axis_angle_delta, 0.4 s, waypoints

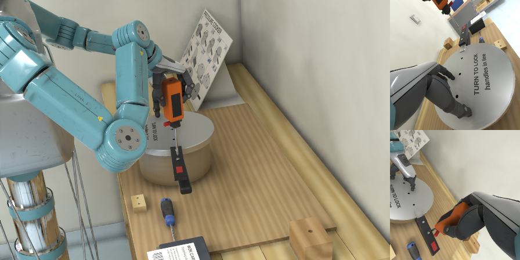R 402 -124 340, -2 1 -100, 98 22 -1, 36, tips 17 21 124, 21 72 126, 4 72 124. L 450 132 159, 1 0 -100, -39 92 0, 57, tips 15 2 124, 15 -95 125, 7 -44 73. Base. Camera 34 -1503 994, 26 85 -46, 94 -33 -7

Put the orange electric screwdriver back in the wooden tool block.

right position: 0.7 -0.9 0.2; gripper: 2.0; thumb: 0.1 3.6 -1.3; index: -0.2 -2.7 -0.9; middle: 0.0 -0.9 -0.3
left position: -0.1 0.1 0.6; rotation: -0.83 -0.50 -0.26 0.1; gripper: 5.5; thumb: 0.0 -0.1 0.0; index: 0.0 0.1 0.0; middle: 0.0 0.0 0.0
